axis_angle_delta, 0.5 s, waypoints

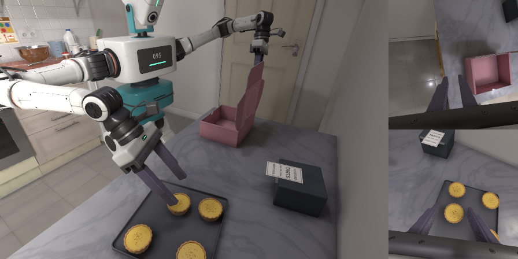R 567 -374 875, 52 24 -82, 41 -91 0, 74. L 510 278 986, 10 -25 -96, 7 -96 26, 27. Base. Camera 811 -626 1242, -52 70 -50, 81 59 -1

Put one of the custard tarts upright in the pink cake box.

right position: 0.1 -0.2 0.0; rotation: 0.08 -0.44 -0.89 1.0
left position: 0.0 0.0 0.0
base: 0.0 0.0 0.0
